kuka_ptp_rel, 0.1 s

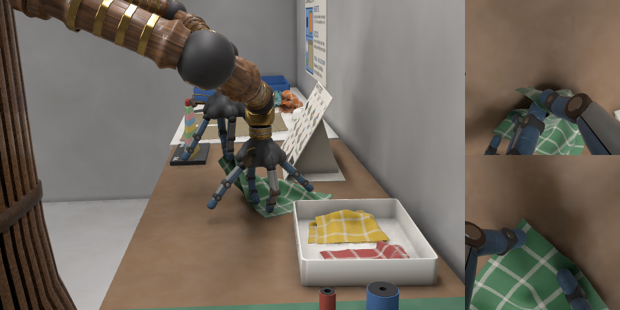R joints 6 66 -104 81 67 -74 -34, 587 136 29, 0 -1 -100, -43 90 -1, 60, tips 0 -40 179, 146 0 157, 0 39 179, -146 0 158. L joints 66 79 -116 127 65 -77 -3, 490 276 133, 0 0 -100, -35 94 0, 0, tips 0 9 181, 127 0 173, -3 -8 183, -116 0 177. Torso joints 459. Base. Camera 589 -1220 522, -6 97 -26, 100 5 -4

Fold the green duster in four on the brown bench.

R: PTP_REL {A1 -0.14, A2 -0.08, A3 0.01, A4 -0.23, A5 -0.02, A6 0.08, A7 -0.06}
